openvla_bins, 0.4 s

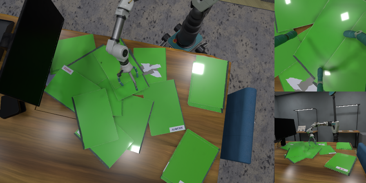R -36 -57 1437, 22 62 75, -47 -61 64, 126, tips 0 -69 200, 60 34 199, -61 35 200. Base. Camera 1418, 1 -25 -97

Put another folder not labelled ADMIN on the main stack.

93 98 135 128 134 150 184 128 128 128 128 128 128 128 128 128 128 128 128
